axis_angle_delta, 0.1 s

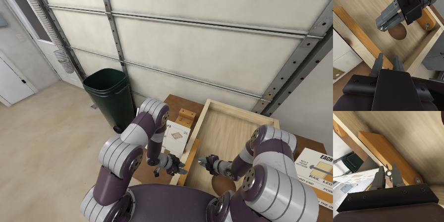R 343 -185 154, 46 46 -76, -72 -30 -62, 22. L 276 -67 185, 6 -72 -70, -94 -27 20, 31. Base. Camera 20 4 926, 68 7 -73, 9 -100 0

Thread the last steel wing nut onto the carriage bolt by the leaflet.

right position: 0.1 0.1 0.0; rotation: -0.54 0.83 0.17 0.1; gripper: 0.9
left position: 0.1 0.1 0.0; rotation: -0.30 0.94 0.16 0.1
base: -4.5 2.0 -3.8
